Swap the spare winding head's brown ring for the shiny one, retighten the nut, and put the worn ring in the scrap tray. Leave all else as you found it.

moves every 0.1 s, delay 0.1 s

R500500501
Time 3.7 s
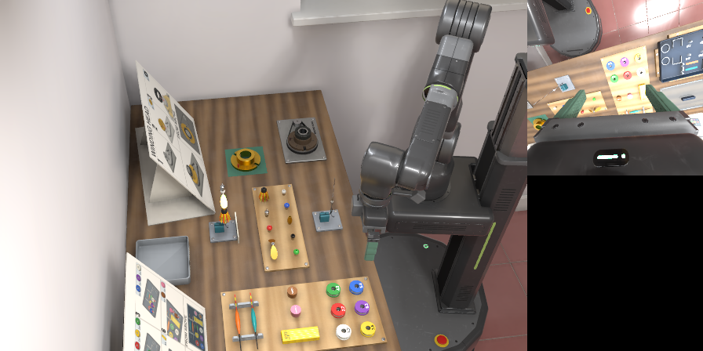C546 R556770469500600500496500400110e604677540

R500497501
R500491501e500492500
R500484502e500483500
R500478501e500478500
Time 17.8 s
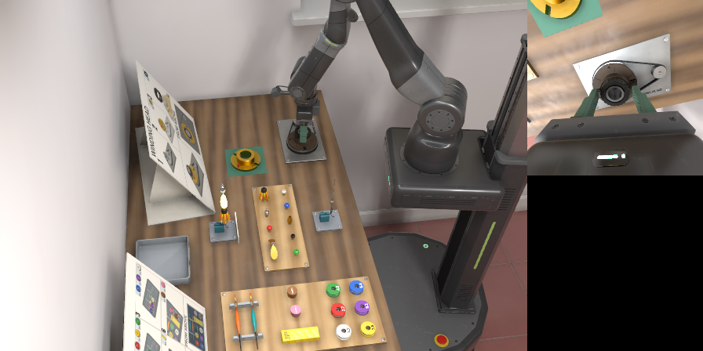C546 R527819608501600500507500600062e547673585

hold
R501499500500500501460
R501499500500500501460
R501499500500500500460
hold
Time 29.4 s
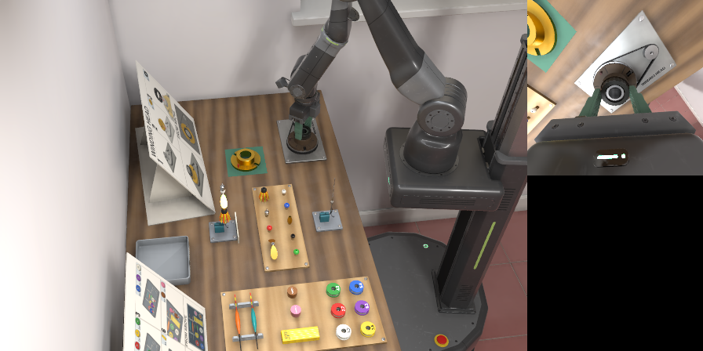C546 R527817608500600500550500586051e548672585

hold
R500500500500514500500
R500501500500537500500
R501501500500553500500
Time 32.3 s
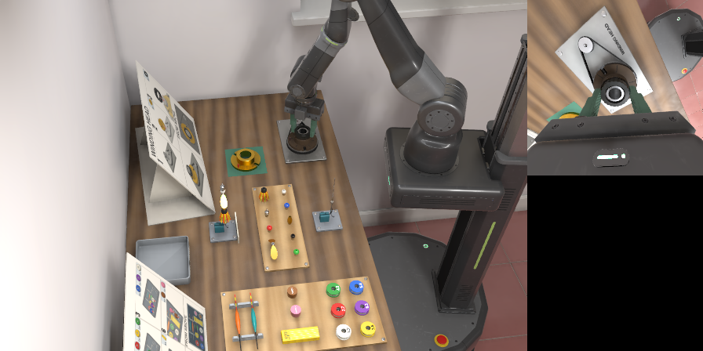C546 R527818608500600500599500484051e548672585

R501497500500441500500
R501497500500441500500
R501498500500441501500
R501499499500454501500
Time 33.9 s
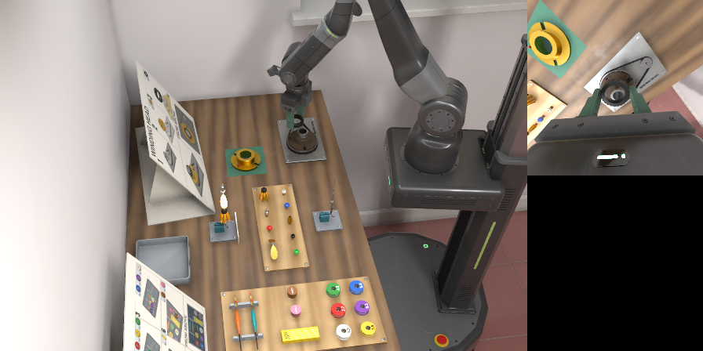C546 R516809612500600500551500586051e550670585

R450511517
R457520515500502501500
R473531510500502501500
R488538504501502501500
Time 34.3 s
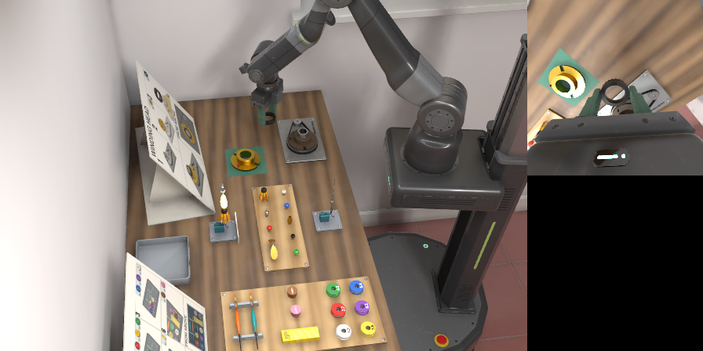C546 R496815619501600499555500584051e538683589

R497535501
R500527500
R502517499
R502510499500500500525
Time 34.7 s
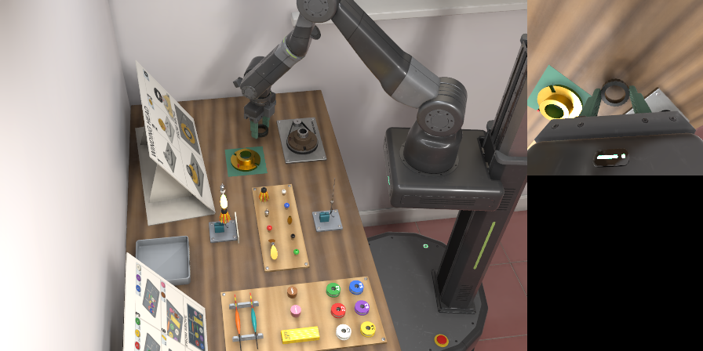C546 R494830620500600500556500583051e531691591

hold
hold
hold
hold
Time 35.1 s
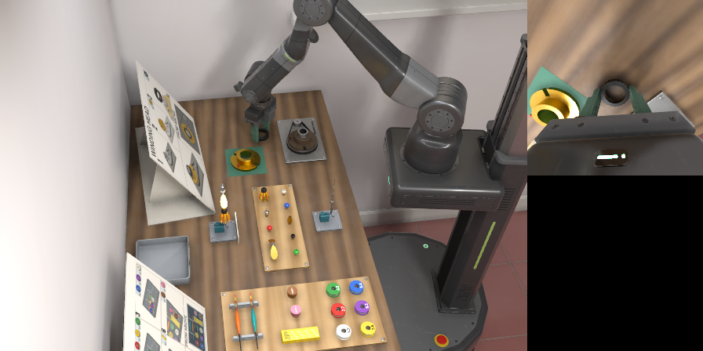C546 R494831620500600500556500583063e530692591

hold
hold
hold
R501489499
R501476499
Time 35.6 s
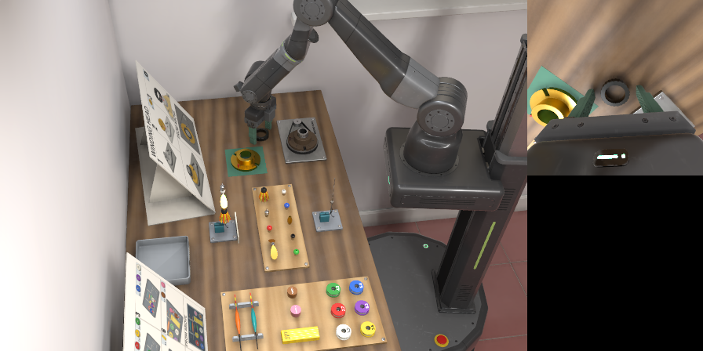C546 R494830620500600500556500583076e531691591

R506464498
R514459495500501500500
R528466490500502500500
R542479484500503500500
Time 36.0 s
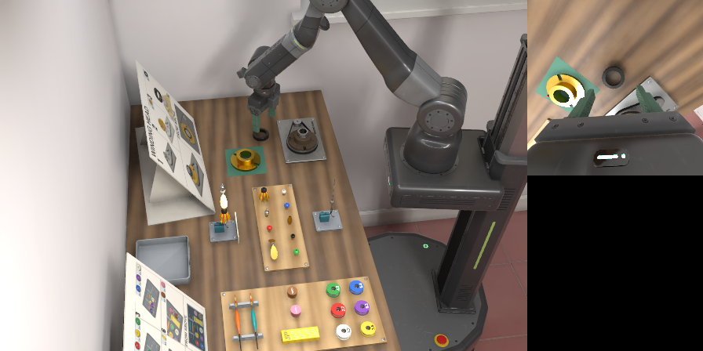C546 R501814618500600500557500582076e541678588

R551491481500503500500
R553498481500502500500
R547505483499502500500
R536511486
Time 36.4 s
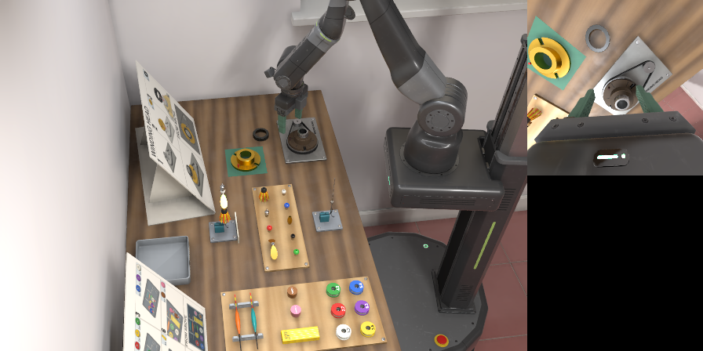C546 R522813610499600500560501580076e550670585

R521519492
R508523497
R502520499
R501513500501500500460
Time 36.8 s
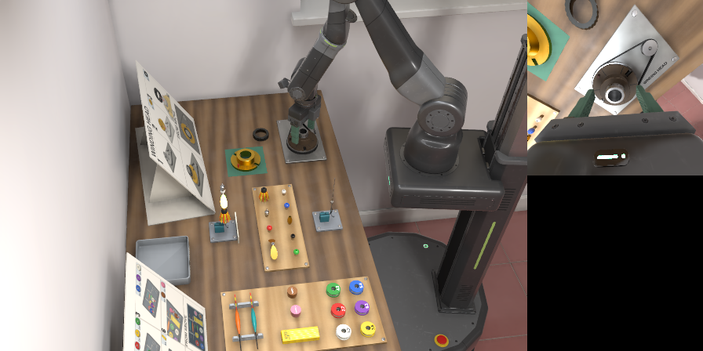C546 R527822608500600499560501580076e545675586

R501506500501500500460
R501501499500500500460
hold
R501499500500500500460
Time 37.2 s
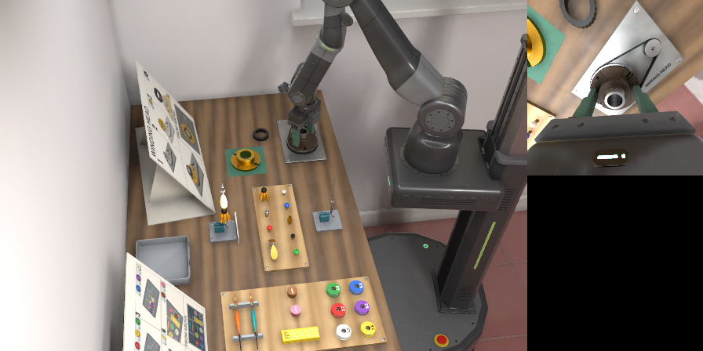C546 R527824608500600500560500580056e543676586

R501499500500500500490
R501499500500500500490
R501499500500500500490
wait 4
R500488499
R500477499
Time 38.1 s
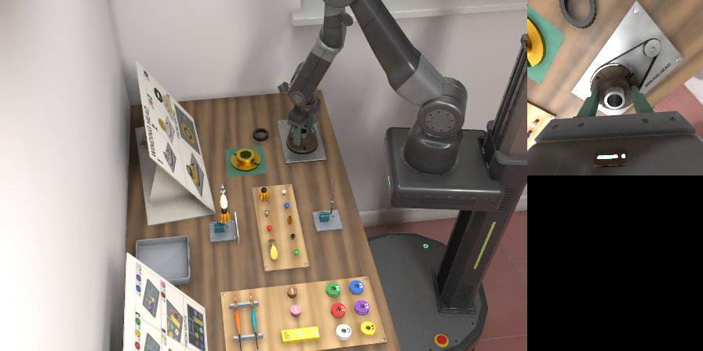C546 R527822608500600500560500580056e544675586

R501470500
R501468499
R500467496500501500500
R498470491500503500500
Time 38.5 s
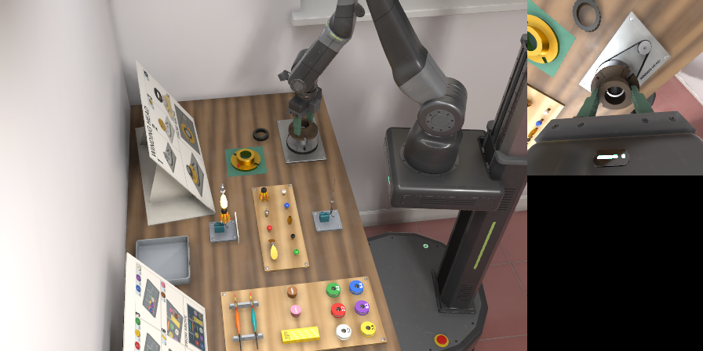C546 R527809608500600500561500579056e555666582

R495478479500507500500
R492485467500511500500
R488491452500516500500
R485494442500521500500
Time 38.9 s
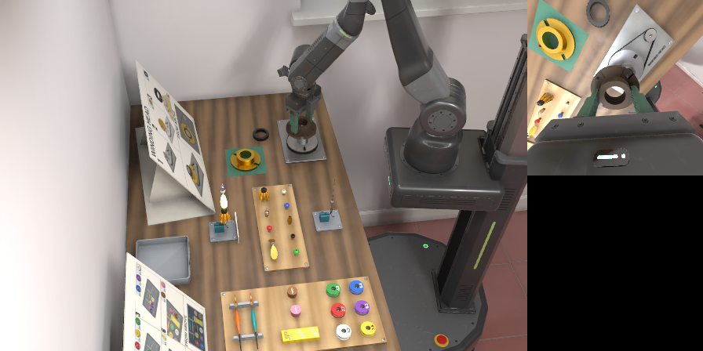C546 R523803594500600500573500568056e560662572

R485496437500525500500
R485497436500526500500
R484497436499528500500
R484497436499529501500
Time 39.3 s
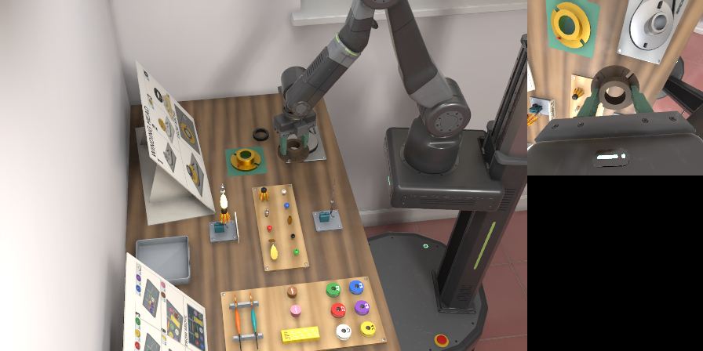C546 R517802566500600500594500535056e559662556

R484497436500530501500
R484496435500530500500
R484496435499531500500
R484497436499532500500
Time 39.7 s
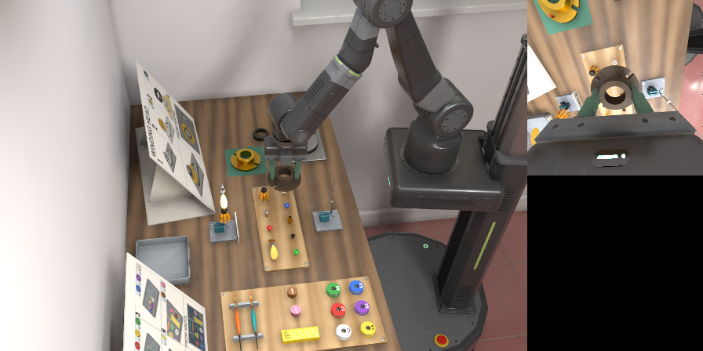C546 R510801538500600500600500490056e559664541

R483497437499532500500
R481497437499531500500
R477497438500531501500
R472498441500531501500
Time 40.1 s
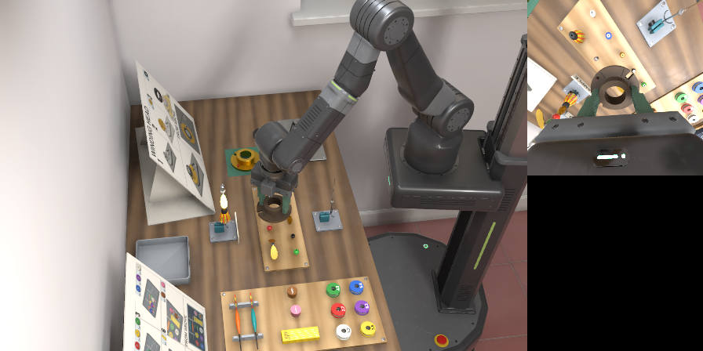C546 R501801511500600501584500446056e558670528

R465499446499530500500
R458500453499529500500
R448502466499528501500
R440504480499526501500
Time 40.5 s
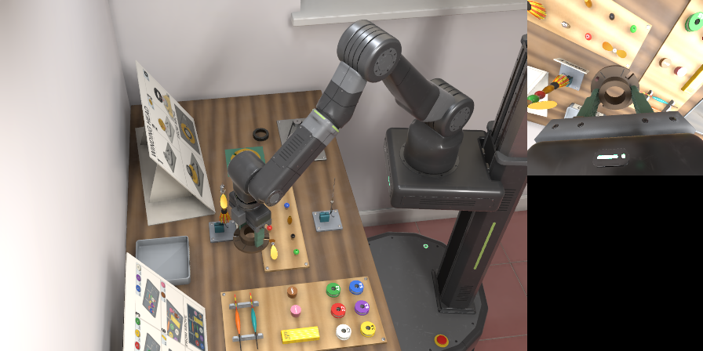C546 R483802490500600500553500415056e549683517

R436505493499525500500
R435505501500523500500
R435505508500518501500
R437507512500513501500
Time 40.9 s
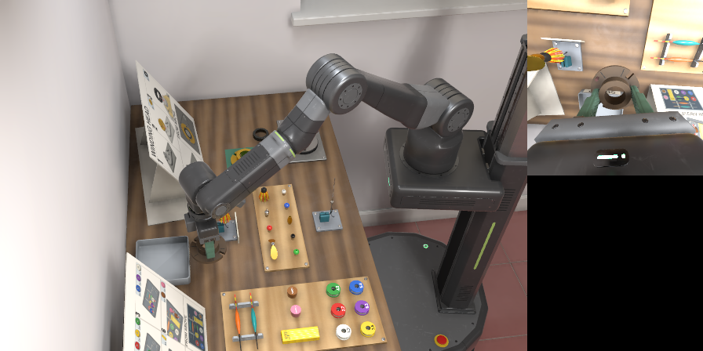C546 R455805488501600500522500403056e533703516

R442513515499507501500
R451520515
R470522511
R488520506
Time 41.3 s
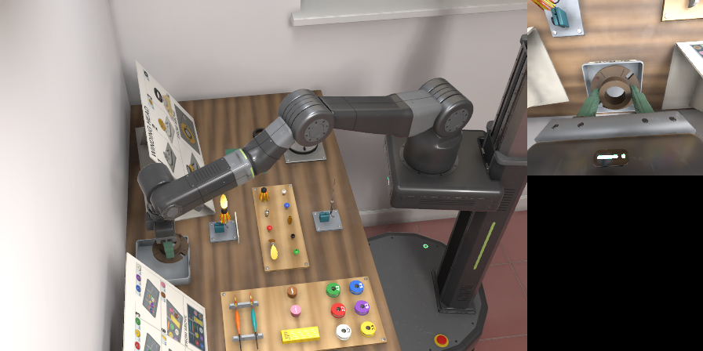C546 R435814493501600500516499401056e520728518

R498511502
hold
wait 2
R501497501
R501499501
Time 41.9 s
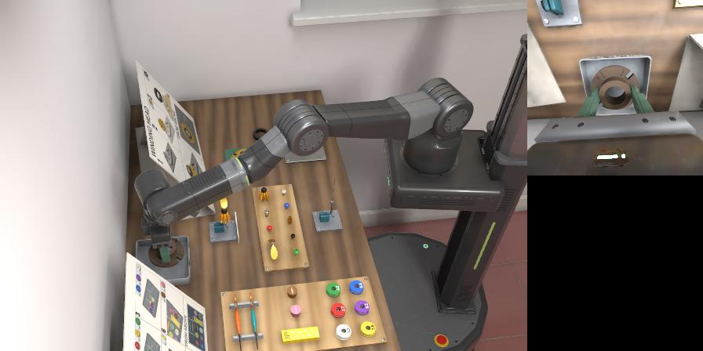C546 R434817494500600500516500401056e520731518

R500506501
R500514501
R500518501
R500517501
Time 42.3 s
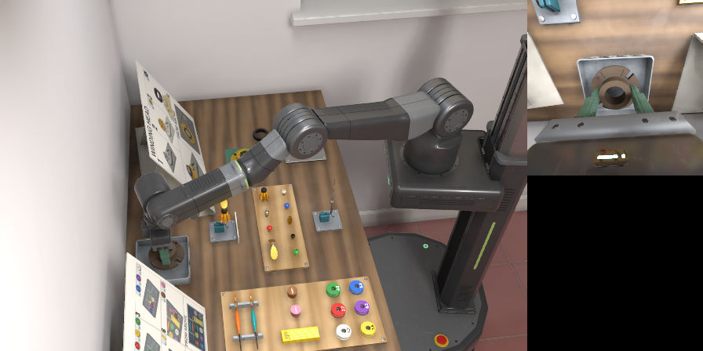C546 R433822494500600500516500401056e519736518

R501512501
R501509501500500500518
R502504501
hold
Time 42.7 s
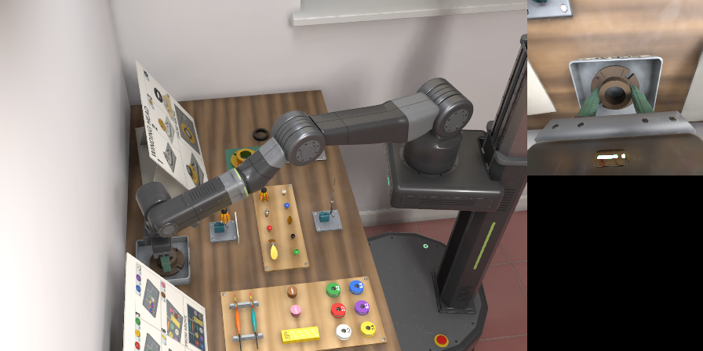C546 R433828494500600500516500401056e518740517

R501500501500500500500
R501500501
hold
hold
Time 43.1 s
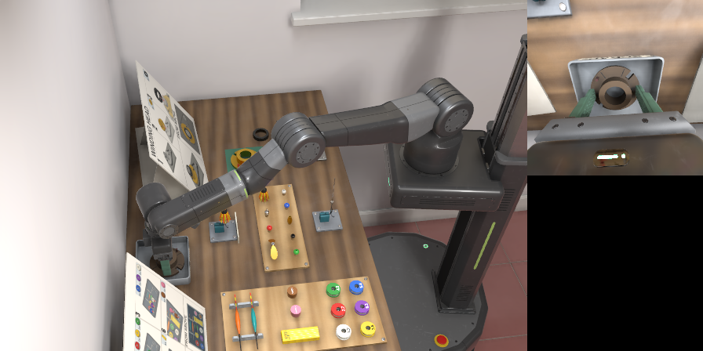C546 R433828494500600500516500401074e518740517

hold
hold
R502498502
hold
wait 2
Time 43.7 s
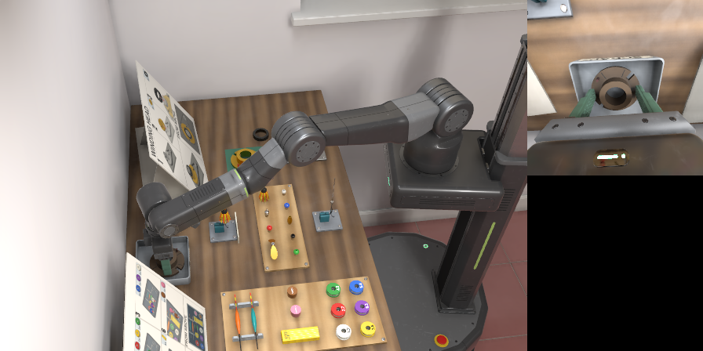C546 R433828494500600500516500401074e518739518

R501487501
R502472502500500500508
R505455504
R511446507
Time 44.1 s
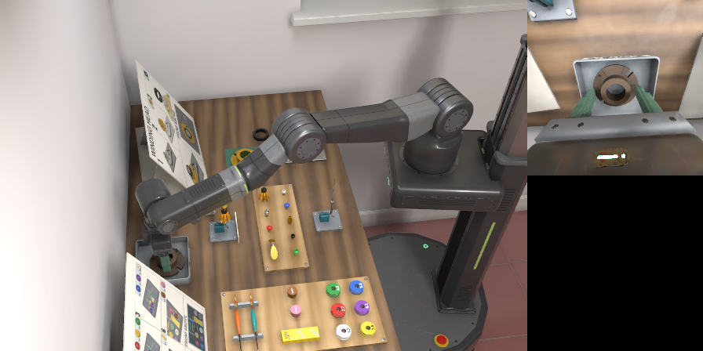C546 R434820494500600500516500401074e519731518

R521443514
R530446520500499500500
R536449524500494500500
R539452526500489500500
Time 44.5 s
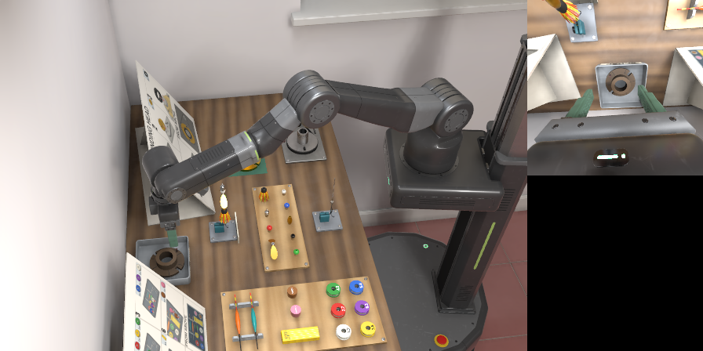C546 R443797501499600500518500402082e529701524

R540455528500483499500
R540457530500479499500
R542464535501477500500
R543473541501476500500
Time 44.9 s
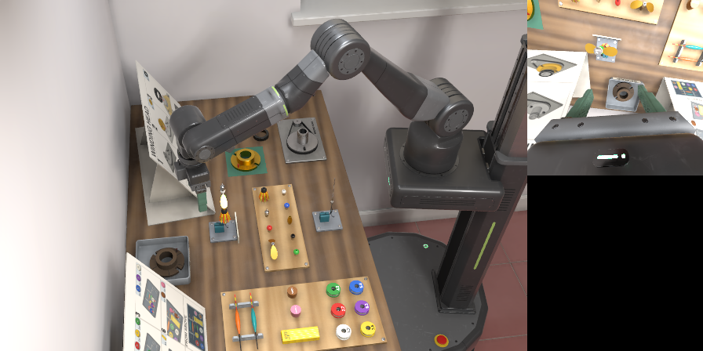C546 R460778513500600499543500410082e545678534

R540491546500475499500
R534509551500474499500
R527523553500473499500
R521529554501473500500
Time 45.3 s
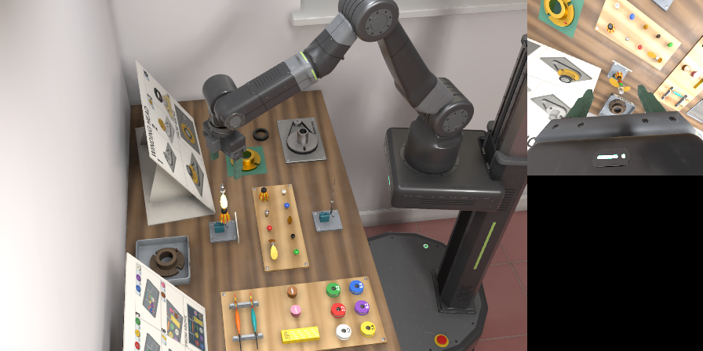C546 R476777534500600500574500433082e553668545

R515531555501473500500
R511531556500473500500
R507531557500473500500
R505531557501474500500
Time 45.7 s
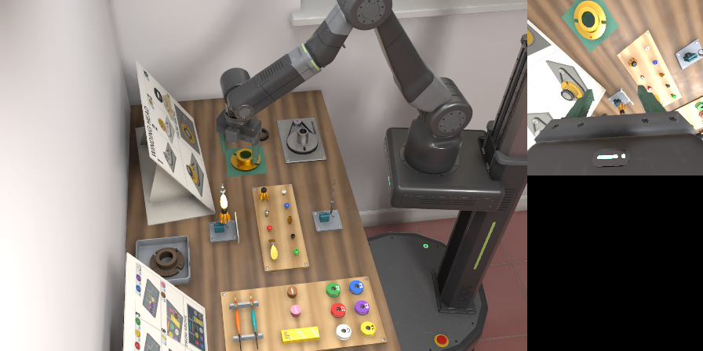C546 R482791558500600499595500468082e548670555

R504532556501475500500
R503533555500477500500
R503535550500479501500
R502536542500482501500
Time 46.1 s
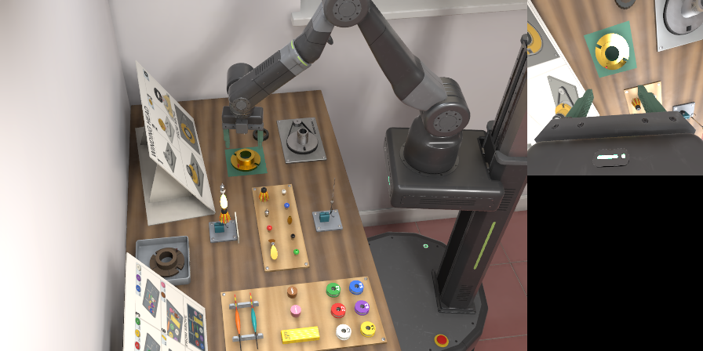C546 R483806582500600499600500503082e539677567

R502532526501486500500
R501524511501491500500
R501512502
R501503500
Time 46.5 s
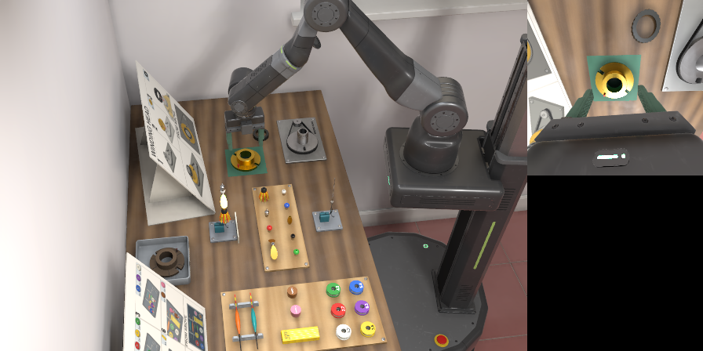C546 R483818592500600500598500522082e533684571

hold
hold
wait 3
R500500499
hold
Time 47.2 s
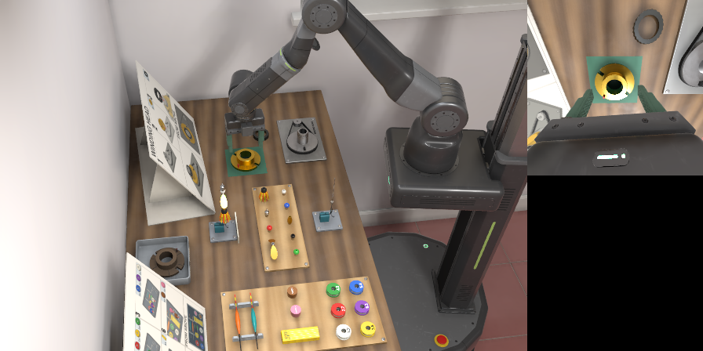C546 R483819592500600500598500521082e533684571

hold
hold
R501508499500499500496
R501517498
R501520498500500500500
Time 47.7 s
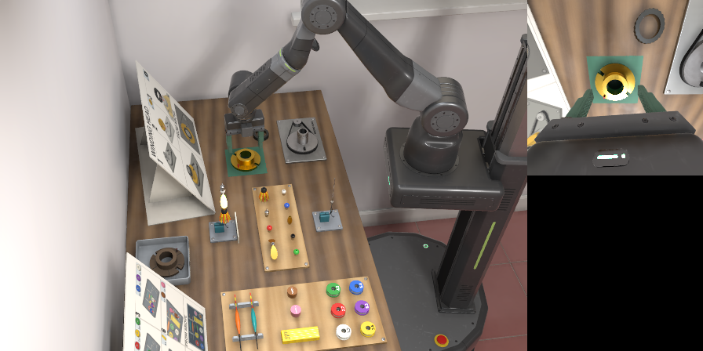C546 R483821591500600500598500522082e530687571

R501516499
R502512499
R501508499
hold
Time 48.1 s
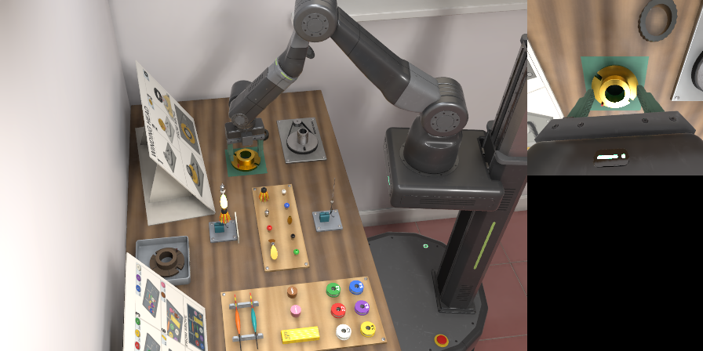C546 R483828591500600500598500522078e527691571

hold
R501499500500500500460
R501500500500500500460
R501500500500500500460
hold
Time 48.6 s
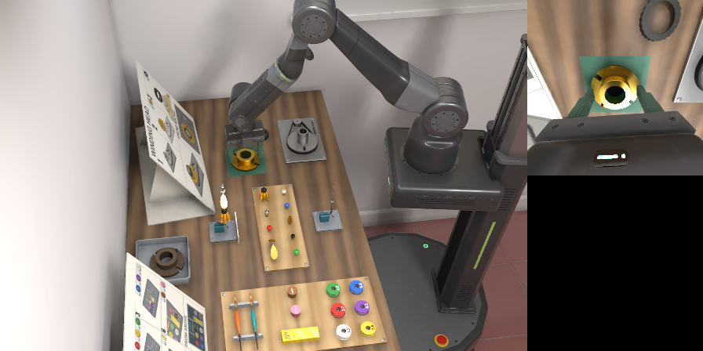C546 R483829591500600500598500522078e527691571

R501499500500500500460
R501499500500500500460
R501499500500500500490
R501499500500500500490
R501499500500500500490
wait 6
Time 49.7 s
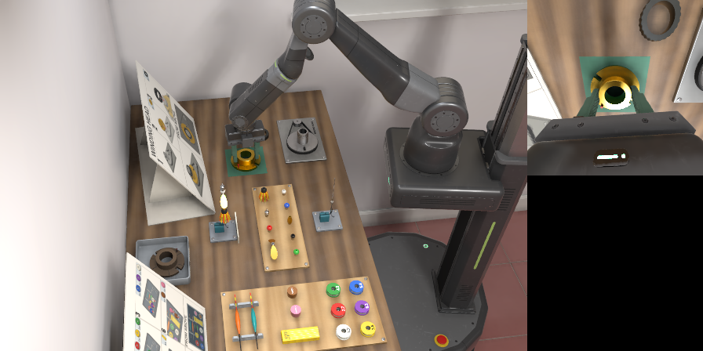C546 R483829591500600500598500522056e527691571

hold
R501487500500502501500
R503474501500504501500
R510459504500511500500
R521451508500519500500
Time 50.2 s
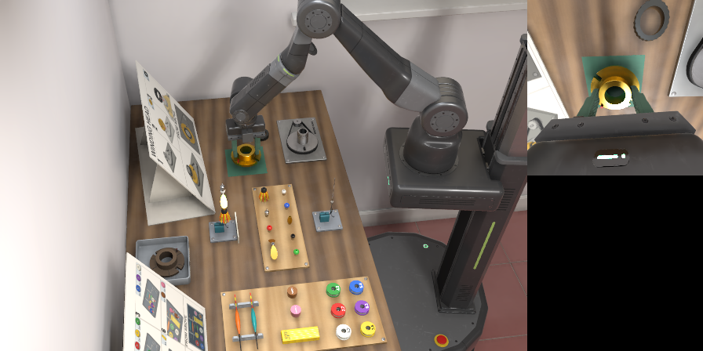C546 R485819591500600500599500514056e533684571

R536459513500525500500
R550475518500529500500
R556489522500530500500
R558495523500530500500
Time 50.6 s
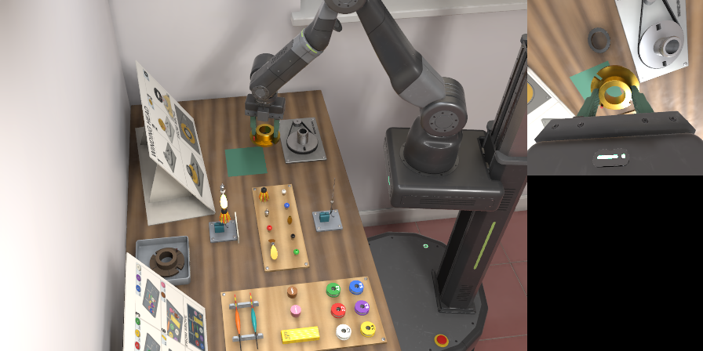C546 R504808599499600500596501472056e548670576

R557499521500527499500
R552501519500523499500
R537505514500516499500
R523508508500509500500
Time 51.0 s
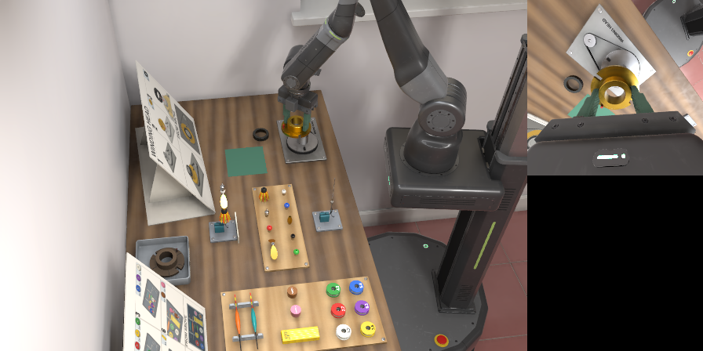C546 R525809607500600500581500441056e554666582

R510506503
hold
hold
hold
R500503499
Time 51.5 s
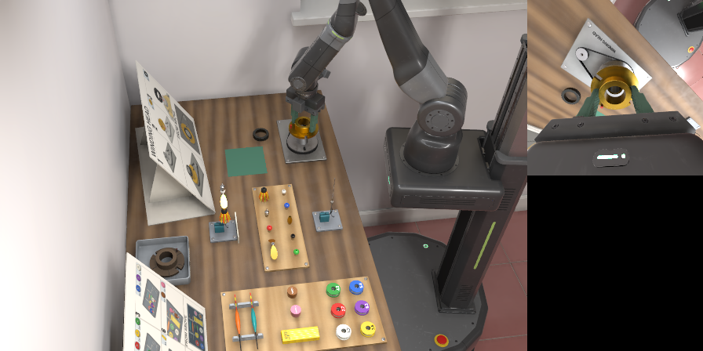C546 R527811608500600500579500439056e554667583

R500509499
R500514499
R501516499
R501516500
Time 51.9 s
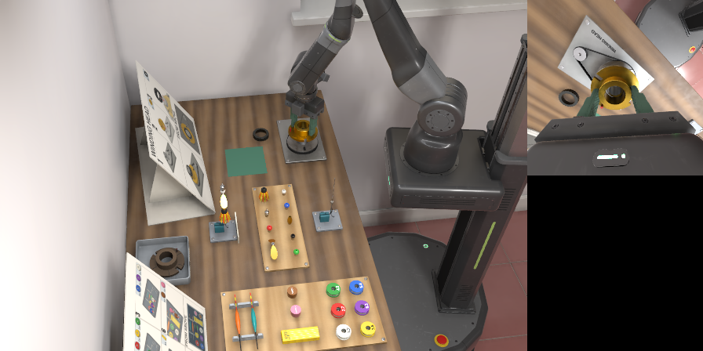C546 R527816608500600500579500439056e548672585

R501514500
R501511500
R501508500
R501504500
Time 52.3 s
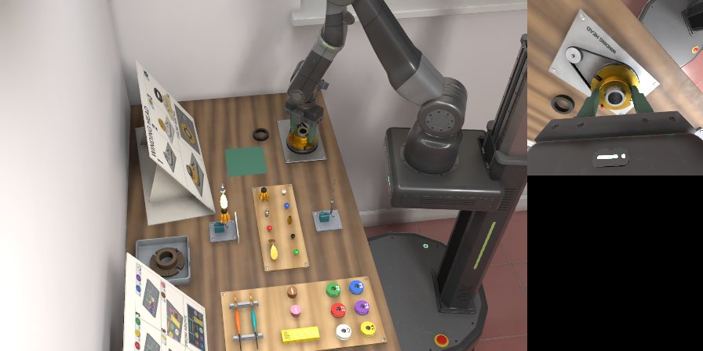C546 R527823608500600500579500439056e543676586

hold
hold
R501501499500500499518
hold
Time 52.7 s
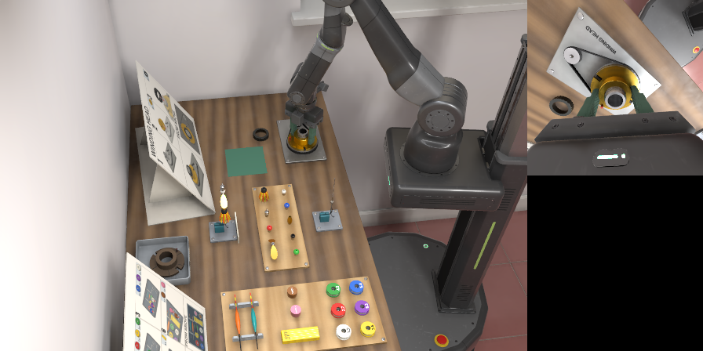C546 R527824608500600500579500439056e543676586

hold
hold
hold
hold
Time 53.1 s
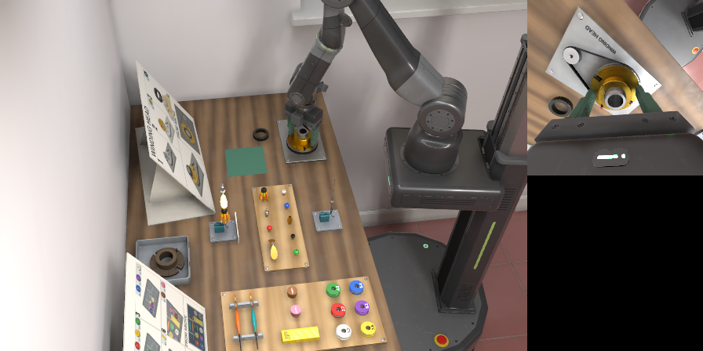C546 R527824608500600500579500439074e543677586

R502494500
R501485500
R498477501500497501500
R493473502500492500500
